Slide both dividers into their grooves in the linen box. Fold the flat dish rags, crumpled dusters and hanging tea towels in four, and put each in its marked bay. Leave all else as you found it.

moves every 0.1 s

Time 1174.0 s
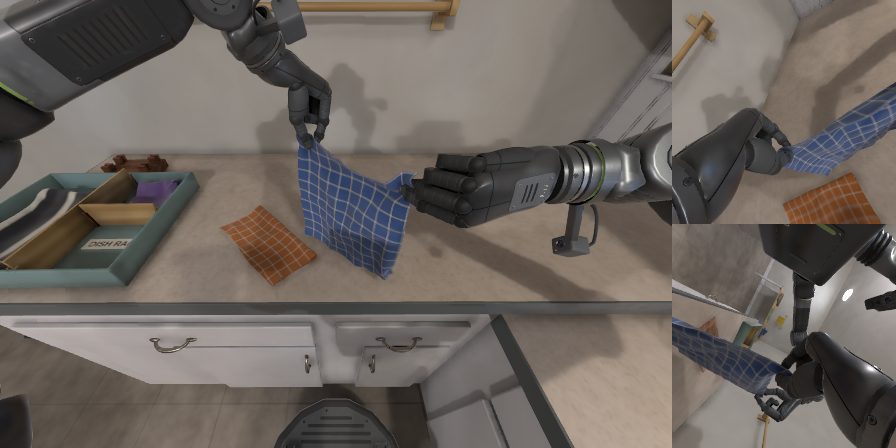C544 R526547313431524568430500429000t515542623i516554624m507545563r490543556l478542551e635554256 L490547349497600503429500429000t516460624i518446625m507455563r490457556l478458551e407524297 E500542

L497499500
hold
L498499499
hold
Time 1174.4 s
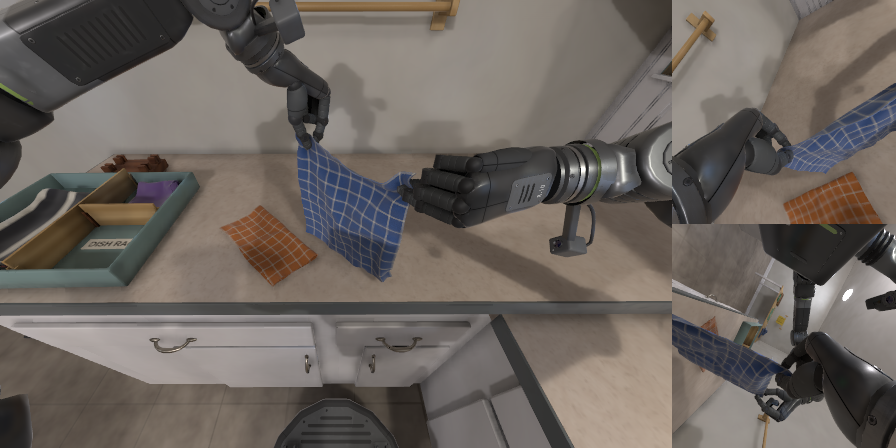C544 R526547313431524568430500429000t515542623i516554624m507545563r490543556l478542551e635554256 L489547349497600503429500429000t516460624i518446625m507455563r490457556l478458551e407524297 E500542

hold
hold
hold
hold
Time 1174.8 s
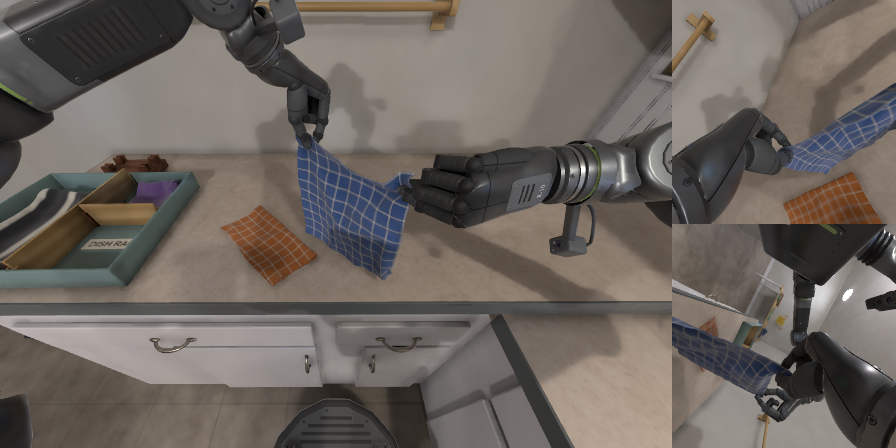C544 R526547313431524568430500429000t515542623i516554624m507545563r490543556l478542551e635554256 L489547349497600503429500429000t516460624i518446625m507455563r490457556l478458551e407524297 E500542

hold
hold
hold
R499499499501500501500 L499499499501500500500
R499500499502500502500 L499499499502500501500
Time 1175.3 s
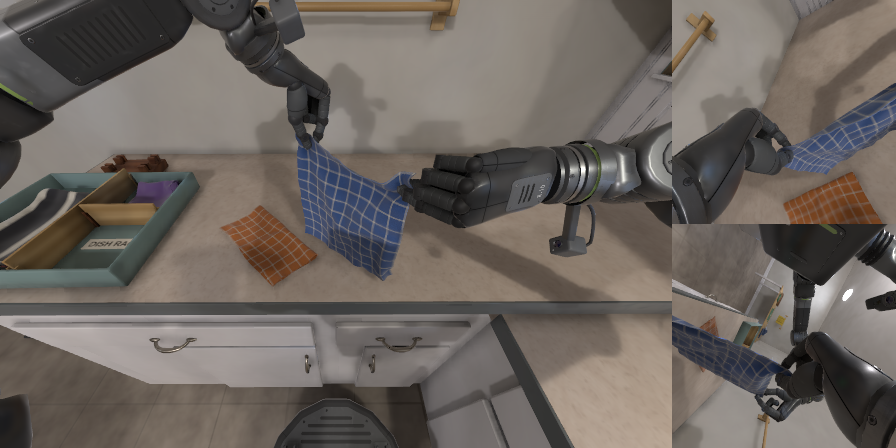C544 R526547313431524568430500429000t515542623i516554624m507545563r490543556l478542551e635554256 L489547349497600503429500429000t516460624i518446625m507455563r490457556l478458551e407524297 E500542

R499500499504500503500 L500499499502500502500
R500500499505501504500 L500499499503500503500
R500500499506500506500 L500499499503500504500
R500501499506500506500 L500499499504500504500
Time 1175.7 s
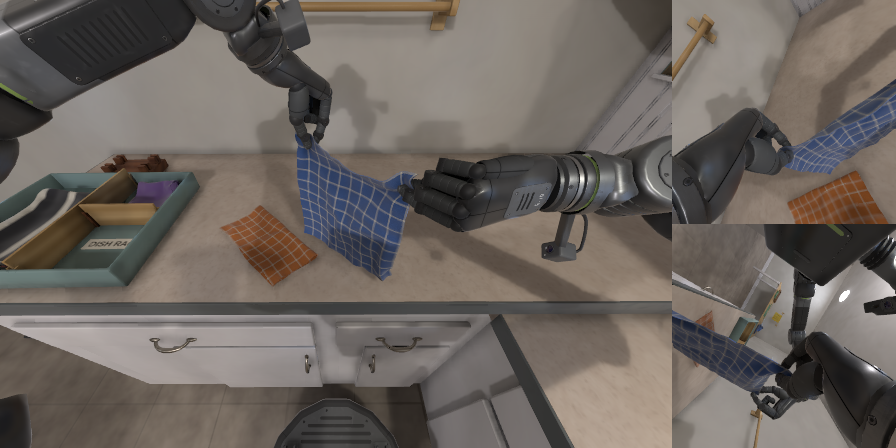C544 R526547313430516570429500429000t515542623i516554624m507545563r490543556l478542551e636556254 L489547349494600507429500429000t516460624i518446625m507455563r490457556l478458551e408523297 E500542

R500501499506500506500 L500499500504500504500
R500500499506500506500 L500499500504500504500
R499500499506500506500e500512496 L500499499504500504500
R499500500506500506500e500519499 L500499499504500503500
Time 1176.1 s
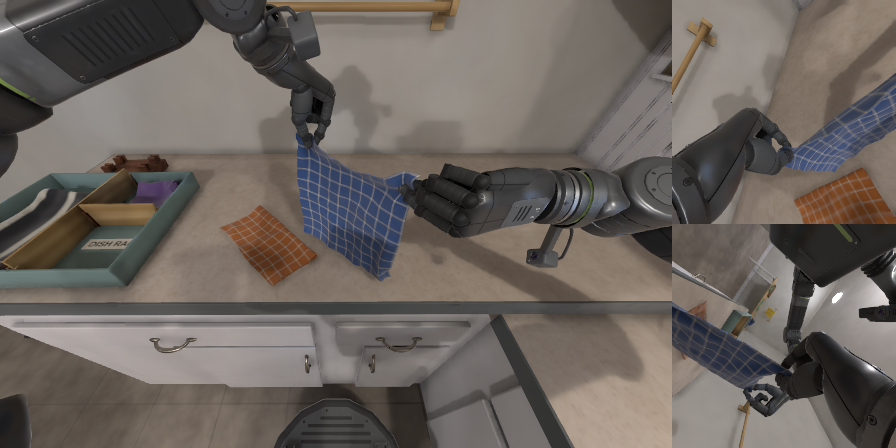C544 R526547313429504570430500429000t515542623i516554624m507545563r490543556l478542551e636559252 L490547350488599512429500429000t516460624i518446625m507455563r490457556l478458551e409521297 E500542

R499501500506500506500 L500500499504500503500e502493497
R499501500506500506500e499524500 L500500500504499504500
R499500499506500506500 L500498500504499504500
R500501499506500506500 L500500499503500503500
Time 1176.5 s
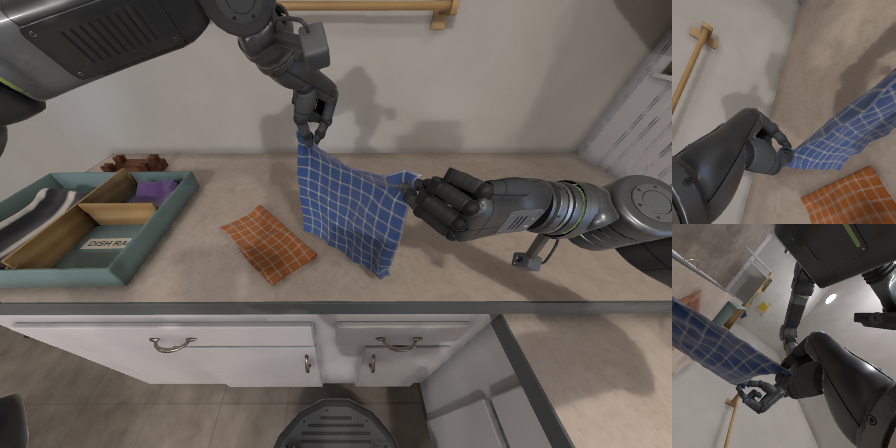C544 R526547313429493570429500429000t515542623i516554624m507545563r490543556l478542551e636566251 L490546350483597517430500429000t516460624i518446625m507455563r490457556l478458551e410519296 E500542

R500499500505500505500 L499499499503500503500
R499500500503500503500
L499499500501500501500i501513494
hold
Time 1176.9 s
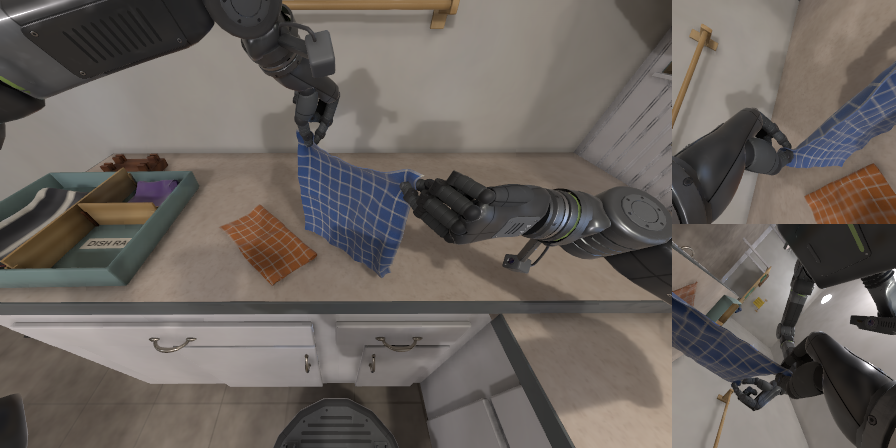C544 R527547314430486570429500429000t515542623i516554624m507545563r490543556l478542551e635571251 L490546350481596519430500429000t515460624i518446625m507455563r490457556l478458551e411518296 E500542

hold
hold
hold
L498499499
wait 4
R501501501 L501501501
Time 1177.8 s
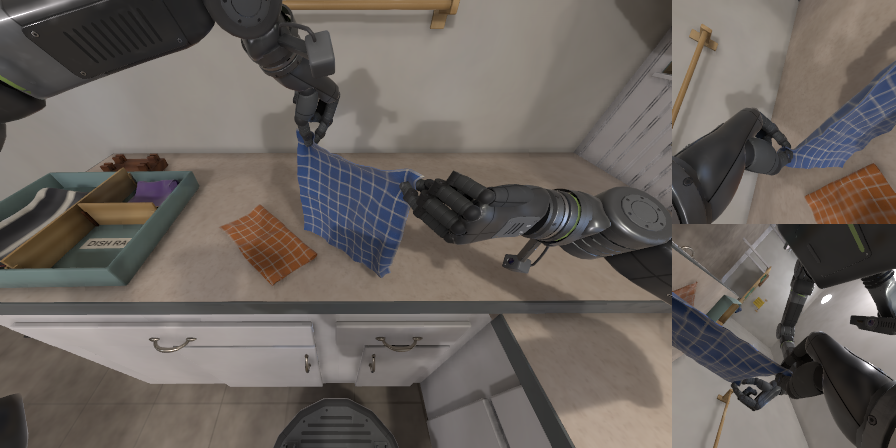C544 R527547314430487570429500429000t515542623i516554624m507545563r490543556l478542551e635571251 L490546350481596519430500429000t515459623i517446624m507455563r490457556l478458551e411518296 E500542

R503503503e499507498 L502503504
R506505505499500499500e499508497 L505506507
R508507507e499507497 L506507509499500499500
R509508509498500497500e500506498 L508510510
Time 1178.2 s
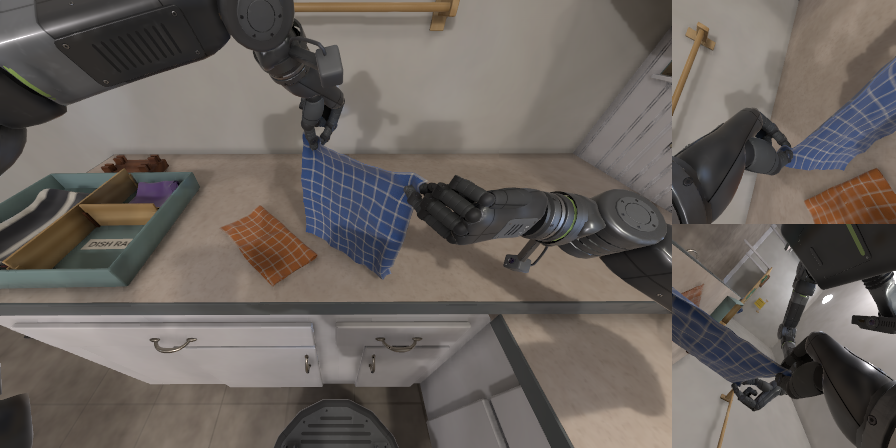C544 R529550316430488570429500429000t515542623i516554624m507545563r490543556l478542551e635574250 L492549353481596519430500429000t515459623i517446624m507455563r490457556l478458551e413519298 E500542

R510509510498500496500e499506500 L509510510499500499500
R510509510498500495500e498507501 L509510510500500499500
R509510510498499495500e497508503 L509510510499500498500
R509509510498499494500e497509504 L509510510
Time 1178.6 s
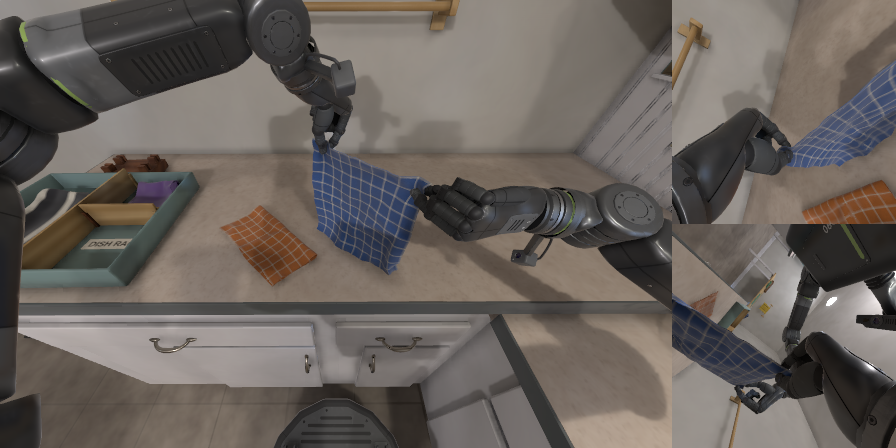C544 R534554320429494570430503429000t515542623i516554624m507545563r490543556l478542551e634577251 L496553357483597517430500429000t515459623i517446624m507455563r490457556l478458551e416521300 E500542

R510508511498499494500e496507507 L509510511
R511507511498499494500e496509507 L510509511500500499500
R511507511499499494500e495511508 L511508512499500499500
R511507511499499495500e494512508 L511507511
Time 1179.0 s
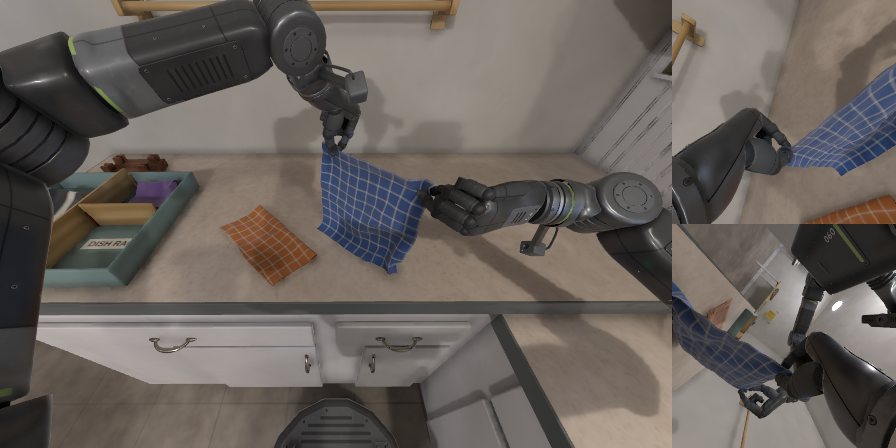C544 R538558325427501569431507428000t515542623i516554624m507545563r490543556l478542551e633580253 L501557362484597516430500429000t515459623i517446624m507455563r490457556l478458551e421523303 E500542

R511507511500499495500e493513508 L510507511499500499500
R511507511500499495500e492513509 L510507511
R510506511500499495500e492514510 L510507511500500499500
R510507511500499495500e491514511 L511508511500500499500
